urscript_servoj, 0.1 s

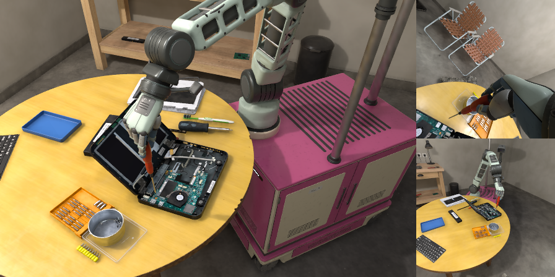R joints 99 -20 119 94 29 41 -28, 800 295 1009, 6 -9 -99, 79 62 -1, 3, tips 14 32 104, 16 61 108, 5 34 54, -8 32 49, -18 32 45. Camera 917 862 1523, -32 -68 -66, -91 42 0
servoj([1.7257, -0.3441, 2.0791, 1.6319, 0.4980, 0.7222, -0.4946])
rq_move(245)
set_thumb([0.014, 0.032, 0.104])
set_index([0.016, 0.061, 0.108])
set_middle([0.005, 0.034, 0.054])
set_ring([-0.008, 0.032, 0.049])
set_little([-0.018, 0.032, 0.045])

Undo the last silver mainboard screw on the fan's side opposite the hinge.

servoj([1.6085, -0.2962, 2.0310, 1.7004, 0.2816, 0.6527, -0.1864])
rq_move(255)
set_thumb([0.015, 0.045, 0.099])
set_index([0.016, 0.048, 0.105])
set_ring([-0.008, 0.032, 0.050])
set_little([-0.017, 0.032, 0.045])
